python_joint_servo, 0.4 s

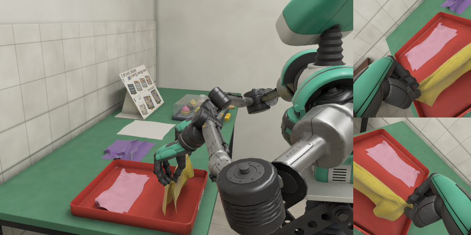R joints 50 47 -58 131 30 -87 62, 430 -92 138, 3 2 -100, 99 11 3, 0, tips 16 31 123, 21 44 123, 4 43 123, -12 47 122, -28 88 110. L joints 67 56 -75 132 37 -78 69, 432 108 138, 3 -1 -100, -99 13 -3, 0, tips 17 -32 123, 21 -46 124, 5 -43 123, -12 -47 122, -28 -49 110. Torso joints 279. Base. Camera 216 901 585, 23 -93 -30, -97 -25 2
right.servo_j([0.869, 0.822, -1.019, 2.289, 0.528, -1.520, 1.086])
right.gripper.move(0.000)
right.move_thumb(0.016, 0.031, 0.123)
right.move_index(0.021, 0.044, 0.123)
right.move_middle(0.004, 0.043, 0.123)
right.move_ring(-0.012, 0.047, 0.122)
right.move_little(-0.028, 0.088, 0.110)
left.servo_j([1.170, 0.971, -1.315, 2.302, 0.645, -1.359, 1.205])
left.gripper.move(0.000)
left.move_thumb(0.017, -0.032, 0.123)
left.move_index(0.021, -0.046, 0.124)
left.move_middle(0.005, -0.043, 0.123)
left.move_ring(-0.012, -0.047, 0.122)
left.move_little(-0.028, -0.049, 0.110)
torso.move(0.279)
base.move(0.000, 0.000, 0.000)

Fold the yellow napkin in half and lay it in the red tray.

right.servo_j([0.834, 0.857, -1.028, 2.366, 0.491, -1.527, 1.116])
right.move_thumb(0.020, 0.062, 0.109)
right.move_index(0.018, 0.027, 0.114)
right.move_middle(0.005, 0.036, 0.119)
right.move_ring(-0.013, 0.047, 0.122)
right.move_little(-0.027, 0.088, 0.110)
left.servo_j([1.147, 0.999, -1.333, 2.386, 0.588, -1.394, 1.266])
left.move_thumb(0.019, -0.067, 0.106)
left.move_index(0.018, -0.027, 0.114)
left.move_middle(0.005, -0.036, 0.119)
